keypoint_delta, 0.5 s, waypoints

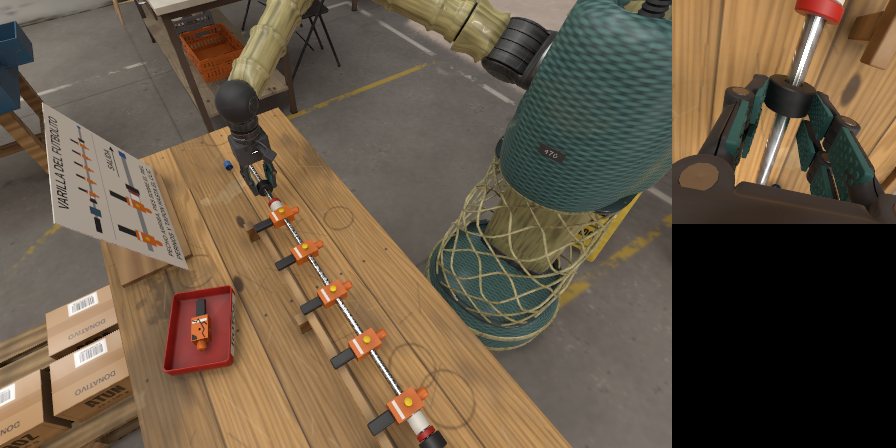R -222 643 639, 0 100 0, -86 0 -51, 38. Base. Camera 734, -4 79 61, 100 4 0

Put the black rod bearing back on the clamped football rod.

R523501463492501495509501504 B500500500
